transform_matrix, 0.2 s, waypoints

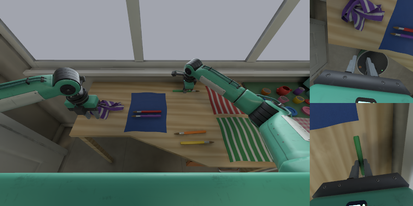R 699 -199 800, 17 -1 -99, 99 -1 17, 15. L 430 282 912, 0 0 -100, 0 -100 0, 30. Base. Head 0 52. Camera 130 0 1395, 61 0 -79, 0 -100 0
right matrix: 0.014 0.986 0.166 0.699 1.000 -0.013 -0.008 -0.199 -0.005 0.166 -0.986 0.800; gripper: 0.015
left matrix: 1.000 0.002 -0.004 0.430 0.002 -1.000 -0.003 0.282 -0.004 0.003 -1.000 0.912; gripper: 0.030
base: 0.000 0.000 0.000
head: -0.002 0.907

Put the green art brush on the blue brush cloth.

right matrix: 0.007 0.986 0.168 0.676 1.000 -0.006 -0.004 -0.166 -0.003 0.168 -0.986 0.803; gripper: 0.011
left matrix: 1.000 0.000 -0.001 0.430 0.000 -1.000 0.001 0.282 -0.001 -0.001 -1.000 0.912
base: 0.000 -0.001 0.000
head: -0.005 0.907
